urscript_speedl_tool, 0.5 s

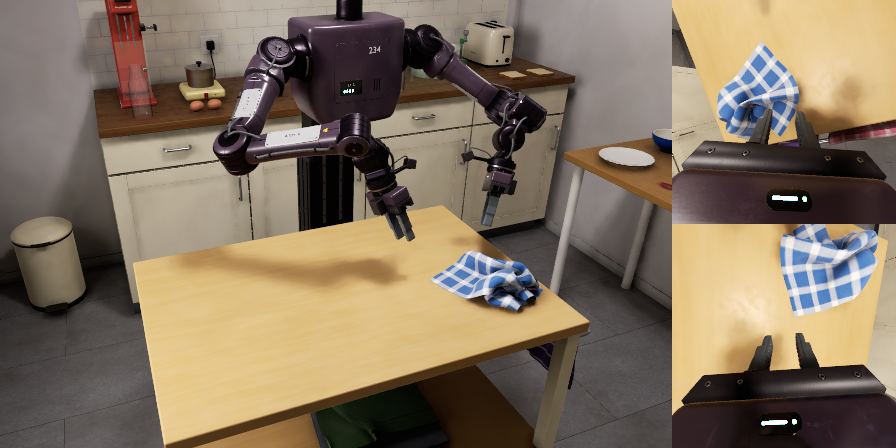R 162 671 1215, 40 91 -12, 50 -33 -80, 33. L 373 671 1285, -24 88 -41, 9 44 89, 33. Base. Camera 1597, 0 47 88, 100 0 0

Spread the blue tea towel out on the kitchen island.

speedl(in_tool([0.036, 0.060, 0.073, 0.39, 0.01, -0.09]), a=5) # right
rq_move(179) # right
speedl(in_tool([-0.075, -0.033, 0.044, -0.53, 0.10, 0.25]), a=5) # left
rq_move(178) # left
set_base([0.000, 0.000, 0.000])
